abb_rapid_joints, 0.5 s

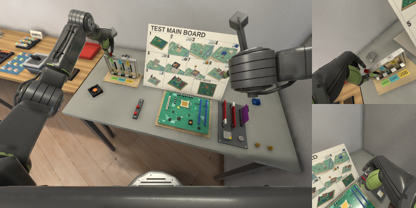R joints 123 48 -117 141 -118 106 -6, 420 -245 273, 56 9 -82, 23 -97 5, 19, tips 15 23 125, 15 70 125, 6 44 74, -10 40 66, -21 39 60. L joints 64 21 -35 57 38 -71 1, 698 232 153, 2 8 -100, -97 24 0, 11, tips 15 -28 125, 15 -66 126, 7 -44 74, -10 -40 66, -22 -39 59. Torso joints 450. Base. Head 0 56. Camera 95 0 587, 56 0 -83, 0 -100 0
T_ROB_R: MoveAbsJ [122.5,48.3,-116.5,141.5,-117.6,105.8,-5.9], vmax, fine, tool0;
T_ROB_R: g_MoveTo 18.7;
T_ROB_R: Set_thumb [14.6,23.3,124.7];
T_ROB_R: Set_index [15.4,70.3,125.3];
T_ROB_R: Set_middle [5.9,43.5,74.2];
T_ROB_R: Set_ring [-9.6,39.9,66.0];
T_ROB_R: Set_little [-21.5,38.8,59.7];
T_ROB_L: MoveAbsJ [64.0,20.8,-35.3,57.0,37.7,-71.4,0.6], vmax, fine, tool0;
T_ROB_L: g_MoveTo 11.4;
T_ROB_L: Set_thumb [14.8,-28.2,124.6];
T_ROB_L: Set_index [15.4,-65.7,125.7];
T_ROB_L: Set_middle [6.7,-43.7,73.9];
T_ROB_L: Set_ring [-9.7,-40.1,65.9];
T_ROB_L: Set_little [-21.6,-38.8,59.5];
Set_torso [450.3];
Set_base [0.0,0.0,0.0];
Set_head [0.0,56.1];

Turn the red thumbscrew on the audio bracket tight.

T_ROB_R: Set_thumb [15.0,22.9,124.8];
T_ROB_R: Set_index [14.4,69.8,125.3];
T_ROB_R: Set_middle [5.7,43.8,73.4];
T_ROB_R: Set_ring [-9.7,39.8,66.0];
T_ROB_R: Set_little [-21.0,38.9,59.2];
T_ROB_L: MoveAbsJ [63.5,19.7,-45.1,64.1,21.6,-73.8,6.0], vmax, fine, tool0;
T_ROB_L: g_MoveTo 11.3;
T_ROB_L: Set_thumb [14.9,-28.0,124.6];
T_ROB_L: Set_index [15.5,-65.7,126.0];
T_ROB_L: Set_ring [-9.7,-40.9,65.2];
T_ROB_L: Set_little [-21.4,-39.6,58.6];
